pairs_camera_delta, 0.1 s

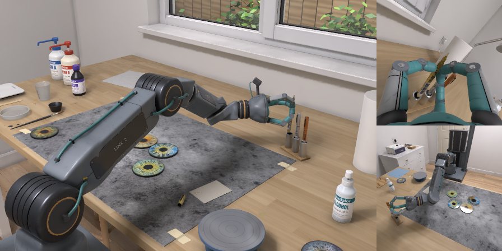R 341 -60 1331, 100 -6 -2, 0 38 -92, 5, tips 0 -14 131, 5 6 130, -7 7 130. Camera 665, -1 -91 -42

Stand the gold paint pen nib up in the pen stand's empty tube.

position x=-1 y=+3 z=+2 rotation rx=+0.9 ry=+1.2 rz=-2.4 grip=-5 thumb thumb_x=+0 thumb_y=+8 thumb_z=-6 index index_x=-9 index_y=-12 index_z=-13 middle middle_x=+3 middle_y=-7 middle_z=-3
